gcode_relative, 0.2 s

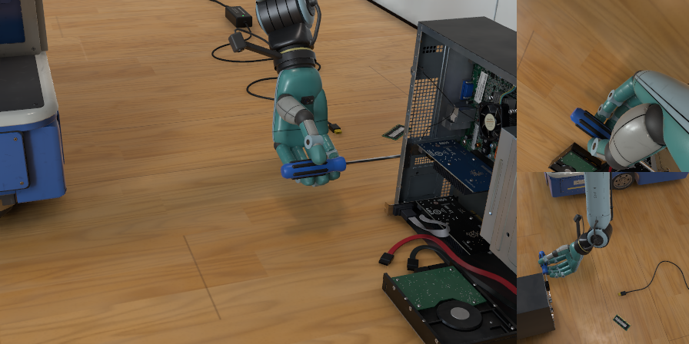R 439 619 91, 97 3 -23, -23 -7 -97, 18, tips 19 38 148, 26 75 149, 4 73 149, -15 72 144, -33 70 130. Camera 1283 236 573, -83 29 -47, 32 95 3

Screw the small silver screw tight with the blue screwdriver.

G91 G1 X-5.0 Y0.5 Z1.2 A-1.3 B-4.0 C-1.5 S2.9
